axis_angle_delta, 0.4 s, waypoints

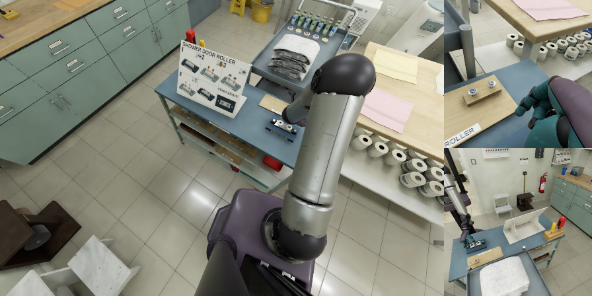R 639 26 865, 39 21 -90, 46 -89 -1, 27, tips 15 18 125, 15 76 125, 6 44 74, -10 40 66, -22 39 60. Base. Camera 0 178 1580, 40 17 -90, 39 -92 0

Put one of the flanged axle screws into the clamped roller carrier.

position: 0.0 0.0 0.0; rotation: -0.57 -0.38 -0.73 0.1; gripper: 6.1; thumb: 0.0 -2.6 -0.1; index: 0.0 2.7 -0.1; middle: 0.0 0.0 0.0; ring: 0.0 0.0 -0.1; little: 0.0 0.0 0.0
